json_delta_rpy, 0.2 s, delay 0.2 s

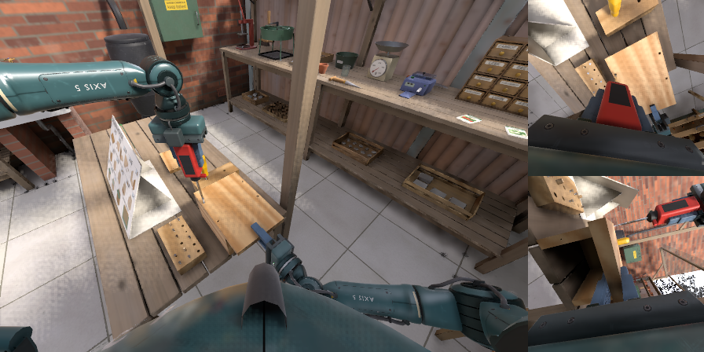R 404 24 129, 77 63 0, 0 0 100, 18. L 501 195 309, -1 0 -100, 0 -100 0, 42. Base. Head 0 44. Camera 111 0 633, 72 0 -70, 0 -100 0

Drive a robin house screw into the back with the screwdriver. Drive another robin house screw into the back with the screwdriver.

{"right": {"grip": 0.00}, "left": {"grip": 0.29}}
